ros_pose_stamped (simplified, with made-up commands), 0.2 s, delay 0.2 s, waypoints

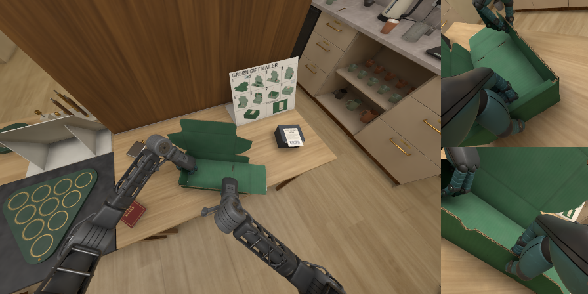R 390 -26 835, 8 0 -100, 99 -11 8, 0, tips 16 38 124, 21 50 125, 4 51 123, -12 51 122. L 488 170 818, 3 21 -98, 10 97 21, 19, tips 15 -30 125, 24 -64 125, 6 -64 125, -10 -42 66. Base. Head 0 60. Camera 226 0 1504, 50 0 -87, 0 -100 0
right_pose: {position: {x: 0.3895, y: -0.0258, z: 0.8352}, orientation: {x: 0.744, y: 0.667, z: 0.030, w: 0.030}}
right_gripper: {position: 0.0000}
right_thumb: {thumb_x: 0.0160, thumb_y: 0.0381, thumb_z: 0.1241}
right_index: {index_x: 0.0210, index_y: 0.0497, index_z: 0.1254}
right_middle: {middle_x: 0.0040, middle_y: 0.0507, middle_z: 0.1227}
right_ring: {ring_x: -0.0124, ring_y: 0.0506, ring_z: 0.1220}
left_pose: {position: {x: 0.4880, y: 0.1697, z: 0.8179}, orientation: {x: 0.052, y: 0.993, z: 0.106, w: 0.008}}
left_gripper: {position: 0.0191}
left_thumb: {thumb_x: 0.0150, thumb_y: -0.0301, thumb_z: 0.1246}
left_index: {index_x: 0.0239, index_y: -0.0640, index_z: 0.1250}
left_middle: {middle_x: 0.0063, middle_y: -0.0645, middle_z: 0.1249}
left_ring: {ring_x: -0.0104, ring_y: -0.0422, ring_z: 0.0665}
base: {forward: 0.0000, left: 0.0000, turn_left: 0.000}
head: {pan: 0.000, tilt: 1.047}

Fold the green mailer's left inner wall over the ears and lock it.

right_pose: {position: {x: 0.3917, y: -0.0278, z: 0.8258}, orientation: {x: 0.743, y: 0.668, z: 0.024, w: 0.032}}
right_thumb: {thumb_x: 0.0203, thumb_y: 0.0705, thumb_z: 0.1085}
right_index: {index_x: 0.0189, index_y: 0.0293, index_z: 0.1151}
right_middle: {middle_x: 0.0046, middle_y: 0.0444, middle_z: 0.1190}
right_ring: {ring_x: -0.0114, ring_y: 0.0455, ring_z: 0.1200}
left_pose: {position: {x: 0.4889, y: 0.1723, z: 0.8414}, orientation: {x: 0.050, y: 0.997, z: 0.065, w: 0.006}}
left_gripper: {position: 0.0214}
left_thumb: {thumb_x: 0.0150, thumb_y: -0.0294, thumb_z: 0.1245}
left_index: {index_x: 0.0240, index_y: -0.0644, index_z: 0.1250}
left_middle: {middle_x: 0.0062, middle_y: -0.0640, middle_z: 0.1245}
left_ring: {ring_x: -0.0094, ring_y: -0.0388, ring_z: 0.0671}
base: {forward: -0.0002, left: 0.0004, turn_left: 0.000}
head: {pan: -0.002, tilt: 1.047}
